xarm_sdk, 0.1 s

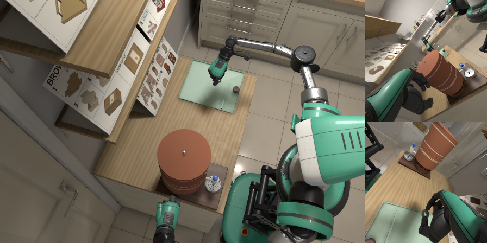R 468 -421 182, -1 0 -100, 31 95 0, 9, tips 18 30 107, 18 62 108, 6 45 63, -10 43 55, -22 42 51. L 485 298 388, 19 -25 -95, -4 97 -26, 24, tips 15 -27 124, 23 -67 125, 6 -66 125, -10 -40 66, -22 -40 59. Base. Camera 382 484 1556, 13 -42 -90, -96 -29 0
right.set_servo_cartesian([467.9, -421.2, 181.9, -179.9, -0.3, 161.7])
right.set_gripper_position(79)
right.move_thumb(17.5, 29.6, 107.2)
right.move_index(17.7, 62.2, 108.4)
right.move_middle(6.5, 44.8, 62.8)
right.move_ring(-10.1, 42.7, 55.5)
right.move_little(-22.0, 41.7, 51.1)
left.set_servo_cartesian([485.0, 298.1, 388.2, -164.8, 10.0, -175.1])
left.set_gripper_position(214)
left.move_thumb(14.8, -27.3, 124.0)
left.move_index(23.4, -66.7, 125.2)
left.move_middle(6.2, -66.1, 125.4)
left.move_ring(-10.1, -40.1, 65.9)
left.move_little(-21.7, -39.6, 59.0)
base.move(0.0, 0.0, 0.0)

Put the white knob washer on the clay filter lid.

right.set_servo_cartesian([474.4, -372.6, 212.5, -179.9, -0.3, 158.7])
right.set_gripper_position(0)
right.move_thumb(15.8, 33.5, 104.2)
right.move_index(18.9, 55.9, 106.0)
right.move_middle(6.5, 44.6, 63.0)
right.move_ring(-10.2, 42.8, 55.2)
right.move_little(-21.6, 41.7, 51.1)
left.set_servo_cartesian([485.0, 298.2, 388.1, -164.8, 10.0, -175.1])
left.set_gripper_position(211)
left.move_thumb(15.0, -28.0, 124.0)
left.move_index(23.4, -66.6, 125.2)
left.move_middle(6.1, -66.1, 125.4)
left.move_ring(-10.2, -40.2, 66.0)
left.move_little(-21.0, -39.7, 58.5)
base.move(0.0, -0.1, 0.0)
